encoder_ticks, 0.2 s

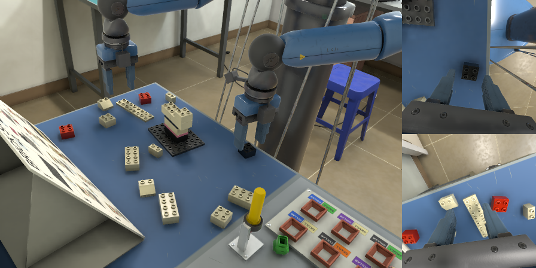R joints 16 -13 99 0 -86 -97, 339 -290 61, 0 0 -100, -99 17 0, 52. L joints -41 -24 105 0 -80 116, 225 90 46, 0 0 -100, -97 26 0, 52. Torso joints 820. Base. Camera 785 457 539, -58 -55 -59, -72 69 7
2232,1900,3177,2050,1068,948,52,1583,1770,3240,2049,1137,3369,52,820,0,0,2048

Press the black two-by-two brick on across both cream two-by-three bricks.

2233,1900,3176,2051,1068,948,52,1572,1779,3224,2050,1139,3385,42,820,0,0,2048
